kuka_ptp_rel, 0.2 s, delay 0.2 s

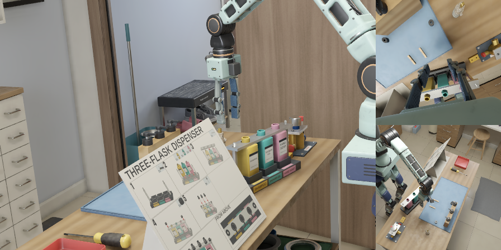R joints 22 35 4 89 -4 56 0, 540 -180 188, -1 -1 -100, -29 -96 1, 56. Torso joints 439. Base. Camera -252 1525 694, 46 -84 -27, -88 -46 -8

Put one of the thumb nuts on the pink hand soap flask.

PTP_REL {A1 2.25, A2 5.42, A3 4.02, A4 -6.04, A5 -3.77, A6 1.26, A7 -17.91}
